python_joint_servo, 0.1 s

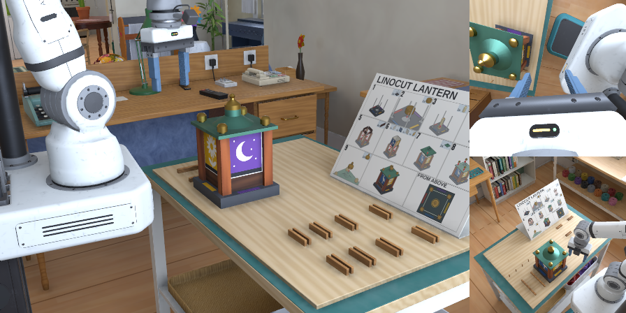R joints -22 -21 144 0 57 86, 266 81 1136, 0 0 -100, -91 -42 0, 70. Torso joints 572. Base. Camera -30 -1060 1368, 34 88 -33, 93 -37 -3
arm.servo_j([-0.376, -0.371, 2.516, -0.001, 0.997, 1.509])
arm.gripper.move(0.070)
torso.move(0.572)
base.move(0.000, 0.000, 0.000)

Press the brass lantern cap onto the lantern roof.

finish()
